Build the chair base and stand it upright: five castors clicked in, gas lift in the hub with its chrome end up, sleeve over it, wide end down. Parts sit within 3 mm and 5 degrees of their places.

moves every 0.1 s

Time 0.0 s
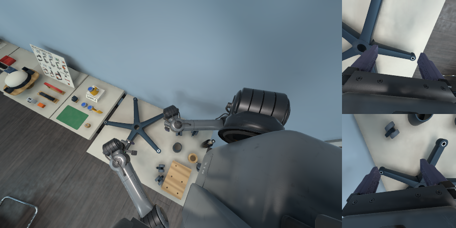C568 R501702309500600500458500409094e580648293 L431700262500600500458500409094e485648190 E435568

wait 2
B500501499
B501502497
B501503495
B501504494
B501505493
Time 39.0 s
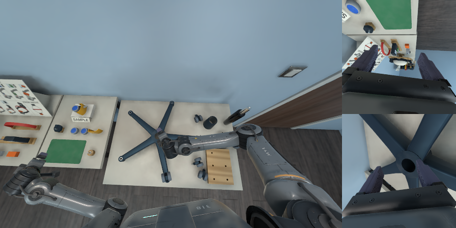C569 R485697290470581551547559434078e588628271 L324666242435571526463500407094e440653194 E492569

R528508540503461472500
R535509539500462471500e499481518
R541509538496463471500e493475525
R547508536491464472500
R553508532486467474500
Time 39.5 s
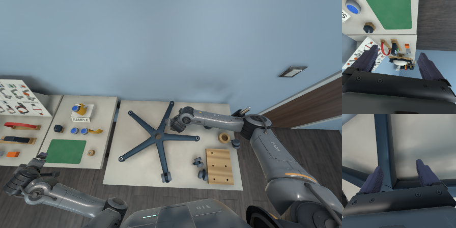C569 R505702312487594531598517490078e588617281 L324666242434571526463500407094e440653193 E492569

R556508529482472478500
R558508525480477483500
R559507520479481488500
R560507515480485493500e491483512
R560508512482489497500e494484510
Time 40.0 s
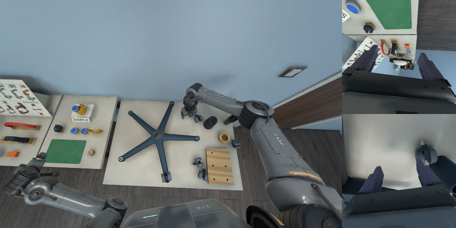C569 R537706324508599493595494531078e583606289 L324666242434571526463500407094e440653193 E492569

R554510510485493499500
R540513505489496500500
R524513501494498500500
R511508500497499500500
hold
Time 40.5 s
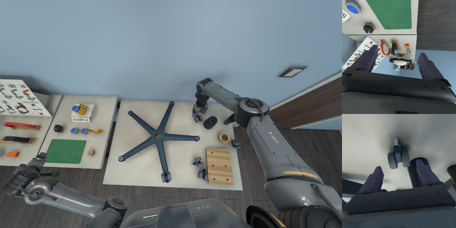C569 R556711327510597476592500539078e578605290 L324666242434571526463500407094e440653193 E492569

hold
R500500500
R501505498
R501516496
R501526493
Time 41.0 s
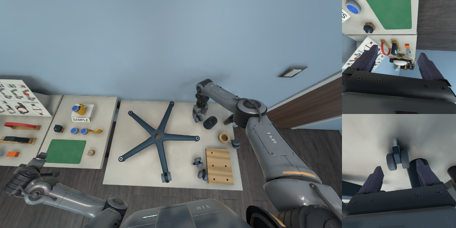C569 R556714327510597476592500539078e576607289 L324666242435571526463500407094e440653193 E492569

R502531491
R503530493501500500500
R503523495 L500500500
R501515497
hold
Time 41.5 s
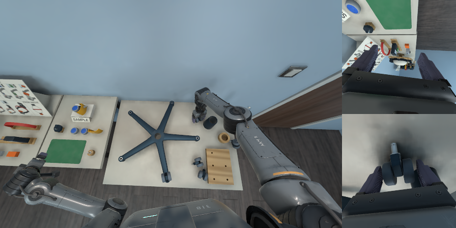C569 R557728323510597476592500539078e568614286 L324666242434571526463500407094e440653193 E492569

hold
hold
R500500500
R500500500500500500460
R500500500500500500460
R500500500500500500460
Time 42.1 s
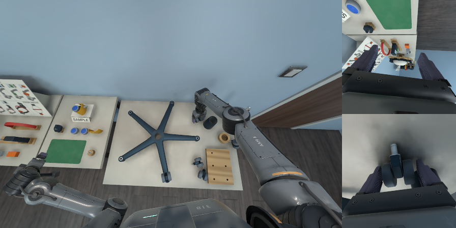C569 R557728323510597477592500539078e568614286 L324666242434571526463500407094e440653194 E492569

hold
hold
R500500500500500500460
R500500500500500500490
R500500500500500500490
R500497500500500500490
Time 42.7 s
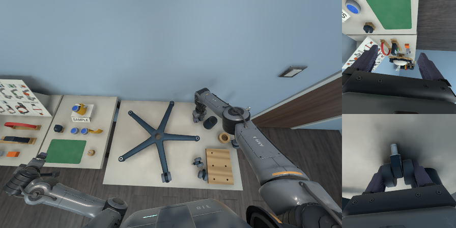C569 R558728323510597477592500539060e568614286 L324666242434571526463500407094e440653194 E492569

R500487499
R500474497499503500500
R499461492499511500500
R496456484498521499500
R493462475496533500500e544479498
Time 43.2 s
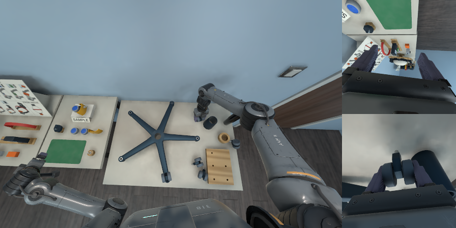C569 R557713319507596474597499523060e587607287 L324666242435571526463500407094e440653194 E492569

R491471470495543500500e542475497
R491479467494546501500e544483489
R490483468494546502500e545496479
R489485469495546503500e547502470
R489486471495547504500e547504464
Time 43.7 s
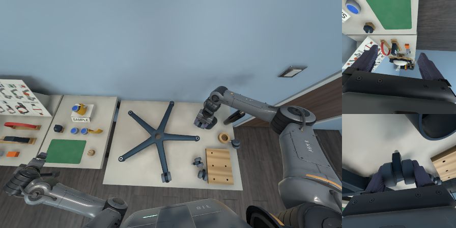C569 R551701303481594472582500443060e612601278 L324666242435571526463500407094e440653194 E492569

R490486472496547505500e546504458
R490485472497546505500
R490484469498545505500
R490487469498540505500
R492495473499530504500
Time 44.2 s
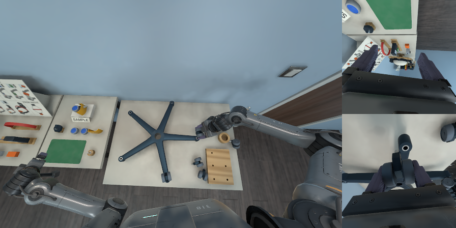C569 R546693287457590495512500401060e634600255 L324666242435571526463500407094e440653194 E492569

R494500481500519502500
R497501490500509501500
hold
hold
hold
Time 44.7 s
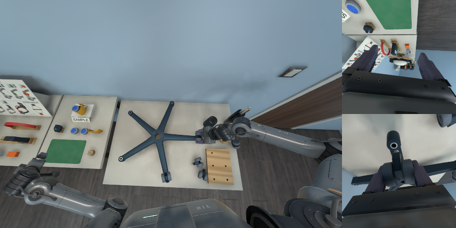C569 R545693282455589503494500400060e637599250 L324666242435571526463500407094e440653193 E492569

R499505503500498500500
R499510505
R499512504
R500511501
R500509500
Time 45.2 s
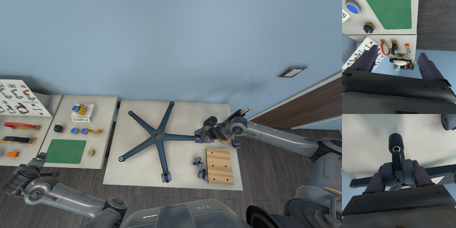C569 R545698283455589502496500400060e635602251 L324666242434571526463500407094e440653193 E492569

R499508500
R495509500
R492510500
R493509500
R496509501
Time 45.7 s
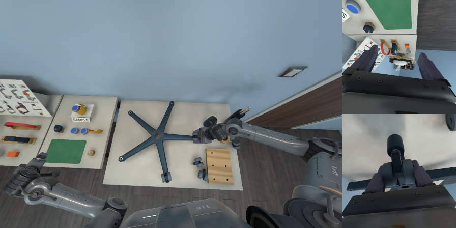C569 R542703283455589502496500400060e633606252 L324666242434571526463500407094e440653193 E492569

R502511501
R506513500
R508516499
R508518498
R507517499
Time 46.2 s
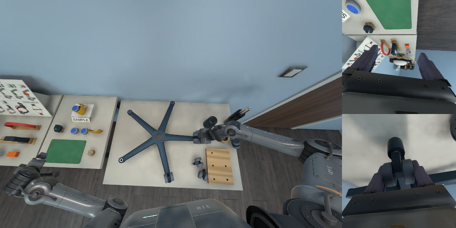C569 R544711283455589502496500400060e632608251 L324666242434571526463500407094e440653193 E492569

R505514499
R503512500
R501510500
R499510500
R498512499
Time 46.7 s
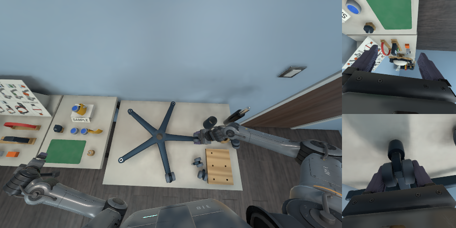C569 R546715283454589502496500400060e631610251 L324666242435571526463500407094e440653193 E492569

hold
hold
hold
R499507498
R499501497
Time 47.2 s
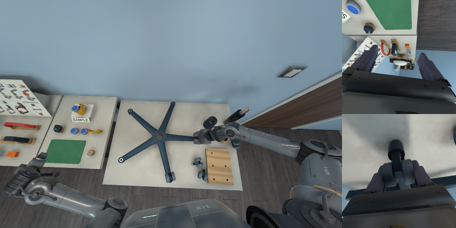C569 R546715283455589502496500400060e631610251 L324666242435571526463500407094e440653193 E492569

R495493492500502500500e503495500
R490485485499506501500
R482480475499510502500
R476480466499514502500
R473484459499517503500
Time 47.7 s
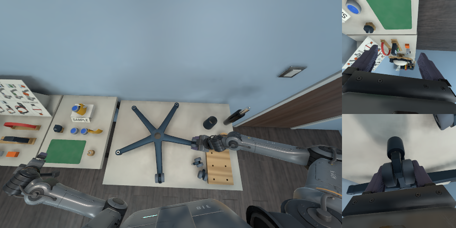C569 R539706272455588513475501403060e635608246 L324666242435571526463500407094e440653194 E492569

R471490457499519503500
R470495455500519503500
R468498457501519504500
R468499459501519503500
R468499463501519502500e473544462
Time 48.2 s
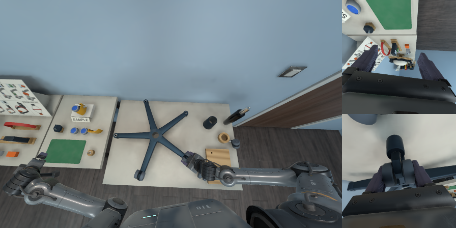C569 R524704249460586532439501421060e630621232 L324666242435571526463500407094e440653194 E492569

R472499471500515502500e470539463
R479500479500511502500
R488500489501505501500
hold
hold
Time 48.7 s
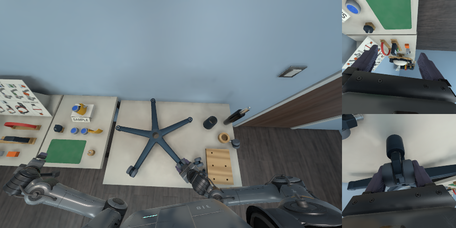C569 R517705241464585538427499432060e619635219 L324666242435571526463500407094e440653193 E492569

hold
hold
R498500501500498500518
hold
hold
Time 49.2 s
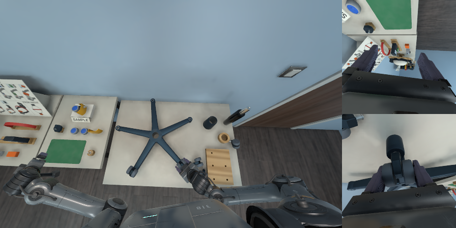C569 R517705241464585537428499431069e620634220 L324666242435571526463500407094e440653193 E492569

hold
hold
hold
R501498499
R505488495
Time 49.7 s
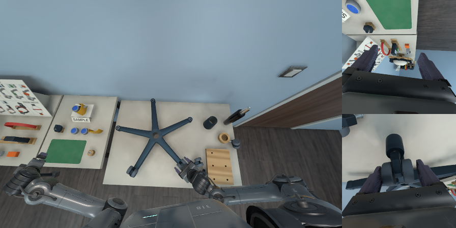C569 R517704241463585537428499430078e620634220 L324666242434571526463500407094e440653193 E492569

R511478489500499499500
R521473482499492498500
R527475479498485497500
R525485484497478496500
R519496488497472495500e528458533
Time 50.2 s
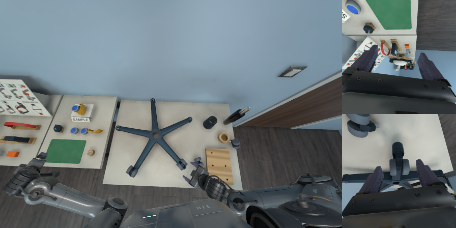C569 R528692232460588524449500414078e633621222 L324666242435571526463500407094e440653194 E492569

R517502490497470493500e519464535
R518504489497468492500e510472531
R518506489497466491500
R520507490498464490500
R523509492500459489500
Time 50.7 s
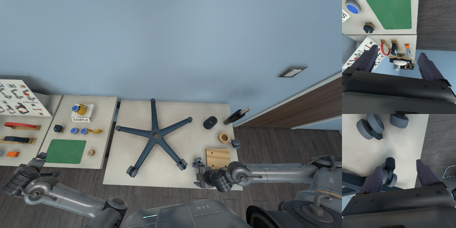C569 R539695226469595497512501401078e638608238 L324666242434571526463500407094e440653193 E492569

R524510492502456489500
R524511493504455489500
R525512494506455489500e481514522
R525513496507456491500e485510516
R524515496507461493500e492506506
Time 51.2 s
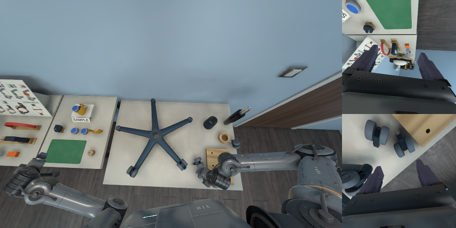C569 R552701223493599491582500442078e630613248 L324666242434571526463500407094e440653193 E492569

R519517496506470495500e499502498
R512514497504482497500
R506508499502492498500
hold
hold
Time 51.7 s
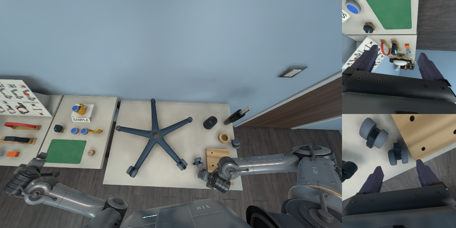C569 R557706222499600495593499463078e630614248 L324666242434571526463500407094e440653193 E492569

hold
R499512500500501501500
R499525500
R500531499500501500500
R499531499
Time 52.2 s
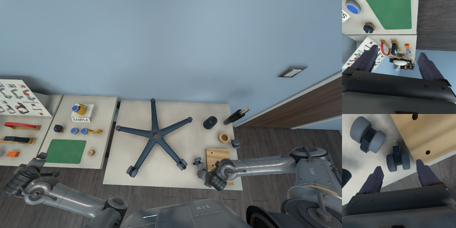C569 R556716222499600495592499462078e630616246 L324666242434571526463500407094e440653193 E492569

R499526499
R500518499
R500509499
hold
R500500501
hold
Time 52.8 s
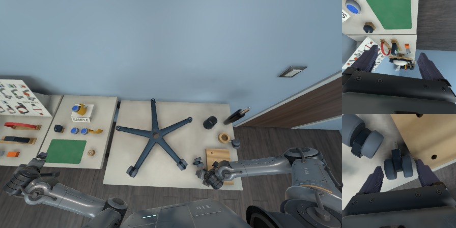C569 R556723221498600495592500462078e627619246 L324666242434571526463500407094e440653193 E492569

hold
hold
R500500500500500500460
R500500500500500500460
R500500500500500500460
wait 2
R500500500500500500460
R500500500500500500460
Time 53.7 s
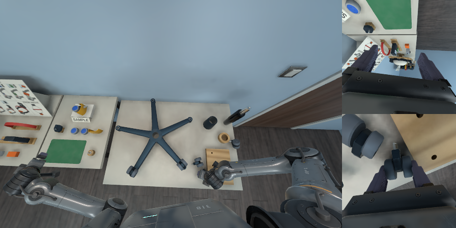C569 R556723221498600495592500462055e627619246 L324666242434571526463500407094e440653193 E492569

R500500500500500500490
R500494500500500500490
R500483500500500500490
R499469504501501501500
R498456510500502501500e507486507
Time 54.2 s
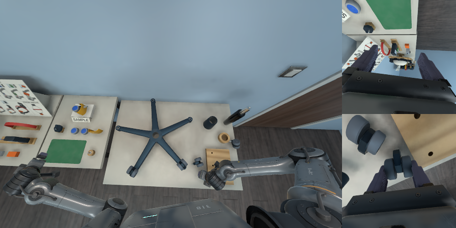C569 R556716222498600496592501461055e630616246 L324666242434571526463500407094e440653193 E492569

R496453522500504501500e500489515
R493457537500506501500e493492523
R492463547500508501500e488490528
R492468553500509500500
R491474556499511501500e490480530
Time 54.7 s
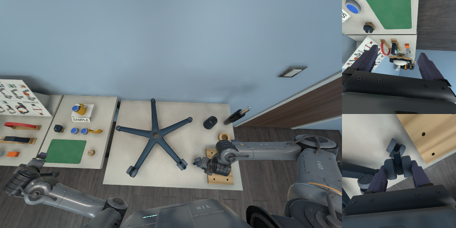C569 R552693242495600496587503450055e628609258 L324666242434571526463500407094e440653193 E492569

R490480558498512501500e492476530
R489484560498513502500e492474527
R488486560498514503500e493478521
R488487559497515503500e492486516
R488488559496516503500e490491515
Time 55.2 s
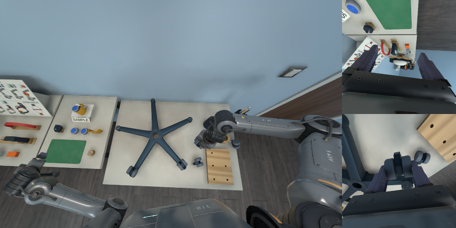C569 R546684275490599493571503429055e623597271 L324666242434571526463500407094e440653193 E492569

R486490560497515504500e487494515
R485493560497514504500e484497516
R485499558496514504500e479500517
R484506557496513504500e475503518
R486512549497509504500
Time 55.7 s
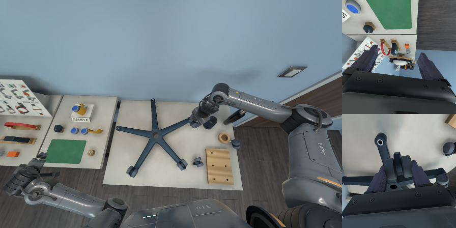C569 R538682307480597489549500413055e613596280 L324666242434571526463500407094e440653193 E492569

R490517535499506503500
R495515519500504501500
R499508506
hold
hold
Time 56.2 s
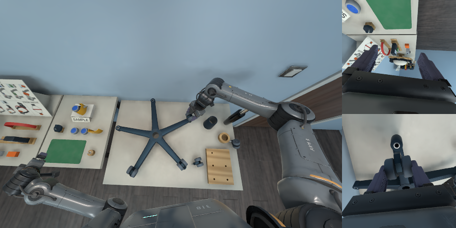C569 R535688317477597489543500410055e606598283 L324666242434571526463500407094e440653194 E492569

hold
hold
R500506501
R499512501
R499513500
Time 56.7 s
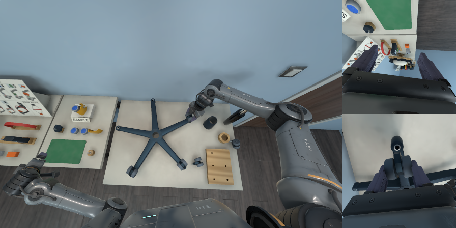C569 R534691317477597489543500410055e605600283 L324666242434571526463500407094e440653194 E492569

R500512500
R501510501
R500508500
R498509499
R497510498
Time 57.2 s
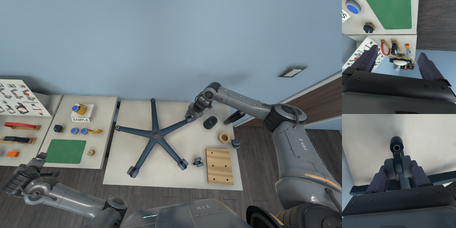C569 R534696317477597489544500410055e604602283 L324666242434571526463500407094e440653193 E492569

R497510498
R499510499
R502511501
R505513503
R507516504
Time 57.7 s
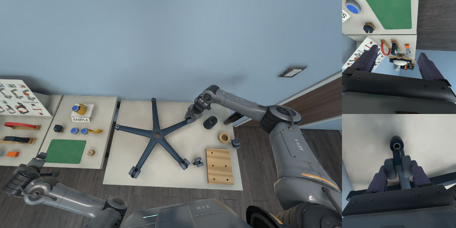C569 R535703318477597489544500410055e602605282 L324666242434571526463500407094e440653193 E492569

R508518503
R507517503
R505514503
R502512501
R500510499
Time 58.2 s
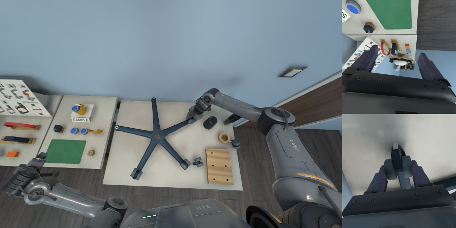C569 R537711319477597489543500410055e600608281 L324666242434571526463500407094e440653193 E492569

R498509499
R499508499
R499508498
hold
hold
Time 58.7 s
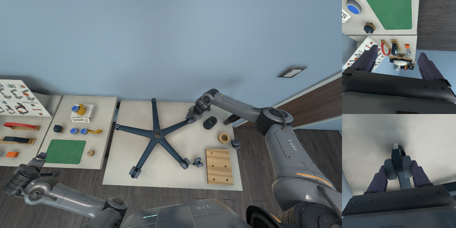C569 R537711320477597490543501410055e599609281 L324666242435571526463500407094e440653193 E492569

hold
R498507495
R498506495
R498497495
R498487495
R499477499
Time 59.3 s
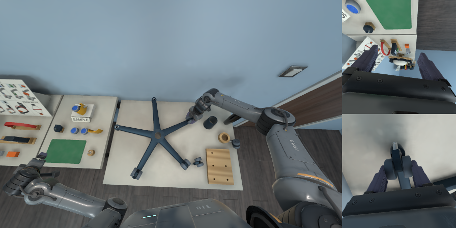C569 R537709318477597489543500410055e601607282 L324666241434571526463500407094e440653194 E492569

R500473502
R501473501
R500473499
R500474500e508486502
R500477500e506487502
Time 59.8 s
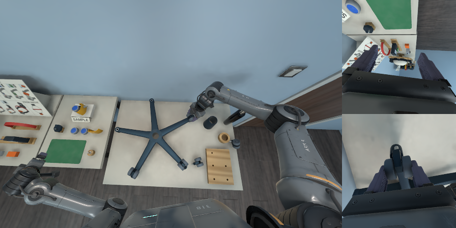C569 R537694319477597490543501410055e606601282 L324666242434571526463500407094e440653194 E492569

R500486500
hold
hold
hold
R499491501499500503500
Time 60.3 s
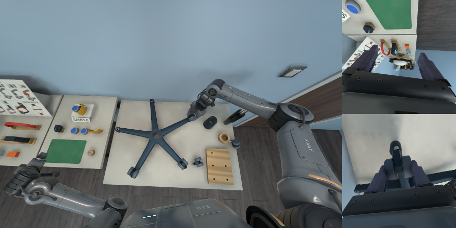C569 R537691319477597489543500410055e606600282 L324666242435571526463500407094e440653193 E492569

R497485501497499506500
R495491502497499507500
R494500502497499506500
R495503500
R498501501500500501500
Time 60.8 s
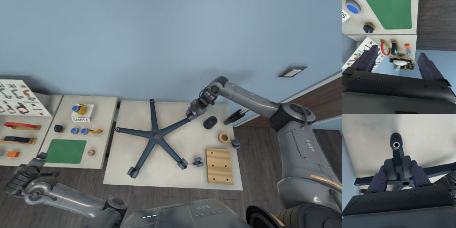C569 R535688319468593484545500411055e607599282 L324666242434571526463500407094e440653193 E492569

hold
hold
R496503498500499500500
R493507496499499500500
R494509497
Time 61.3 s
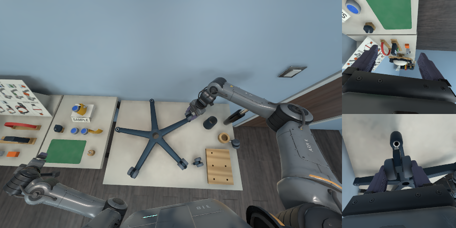C569 R533690318468593484545500411055e606600282 L324666242434571526463500407094e440653193 E492569

R498508500
R501509500
R501510500
R500510500
R499508500
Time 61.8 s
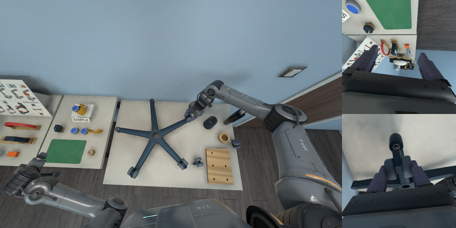C569 R533695318468593483545500411055e604603282 L324666242434571526463500407094e440653193 E492569

R499508500
R500508500
R500508500
R500509500
R502511501
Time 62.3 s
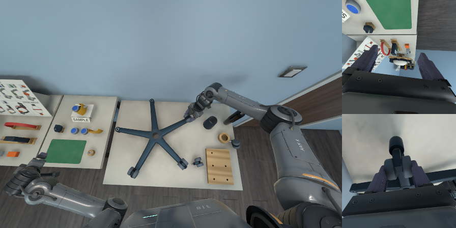C569 R532700318468593483545500411055e602605282 L324666242434571526463500407094e440653193 E492569

R505513503
R507516503
R508518503
R507517502
R505515501
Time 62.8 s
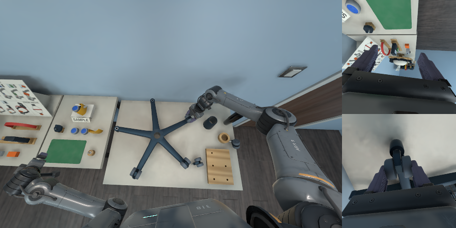C569 R536708320467593484545501411055e600608281 L324666242434571526463500407094e440653193 E492569

R503512500
R500510499
R500511499
R500513497
hold
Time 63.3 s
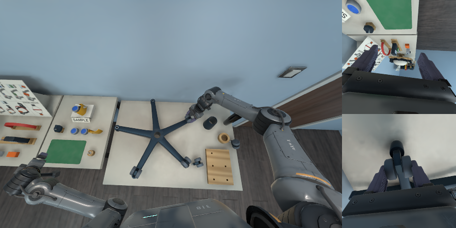C569 R536711321467593483545500411055e598609282 L324667242435571526463500407094e440653193 E492569

hold
hold
R501507496
R502501496
R501492490500502499500
